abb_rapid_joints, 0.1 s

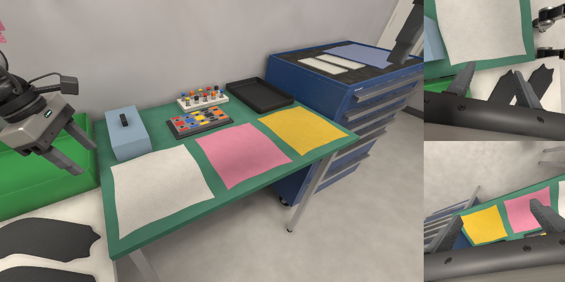R joints 148 -11 107 94 33 87 108, 310 -456 378, 0 0 -100, 0 100 0, 110. L joints 120 33 -127 89 -48 62 -67, 487 126 179, -2 -30 -95, -97 25 -6, 61. Torso joints 402. Base. Head -20 40. Camera 120 -29 465, 72 -26 -64, -34 -94 0
T_ROB_R: MoveAbsJ [148.5,-10.9,107.1,93.7,33.2,86.9,108.1], vmax, fine, tool0;
T_ROB_R: g_MoveTo 110.0;
T_ROB_L: MoveAbsJ [120.2,32.8,-127.0,89.5,-48.4,61.9,-66.7], vmax, fine, tool0;
T_ROB_L: g_MoveTo 61.0;
Set_torso [402.1];
Set_base [0.0,0.0,0.0];
Set_head [-20.1,40.0];

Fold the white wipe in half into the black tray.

T_ROB_L: MoveAbsJ [118.3,31.8,-127.8,89.3,-48.2,57.5,-60.2], vmax, fine, tool0;
T_ROB_L: g_MoveTo 57.0;
Set_base [-0.2,0.0,0.0];
